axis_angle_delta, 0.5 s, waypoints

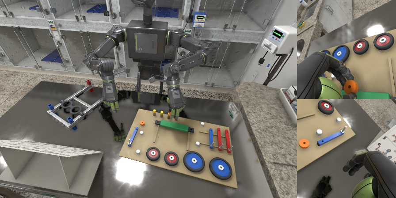R 588 -85 117, -19 2 -98, 95 26 -18, 61, tips 15 9 124, 24 85 126, 6 85 125, -10 40 66, -21 39 59. L 626 222 136, 0 0 -100, -92 -39 0, 19, tips 15 -28 124, 24 -63 126, 6 -61 125, -10 -43 56, -22 -42 51. Base. Camera 1151 177 725, -72 -10 -69, -15 99 1

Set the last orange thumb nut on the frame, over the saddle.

right position: 3.3 15.4 -4.0; rotation: 0.05 -0.41 0.91 26.8; gripper: 6.1; thumb: 0.1 -0.1 0.0; index: 0.0 0.0 0.0; middle: 0.0 0.0 0.0; ring: 0.0 0.0 0.0; little: 0.0 0.0 0.0
left position: 0.0 0.1 0.0; rotation: -0.05 0.09 0.99 0.4; gripper: 0.5; thumb: 0.2 -1.8 -0.5; index: -0.1 0.9 -0.3; middle: -0.1 0.7 -0.3; ring: 0.0 0.0 0.0; little: 0.0 0.0 0.0
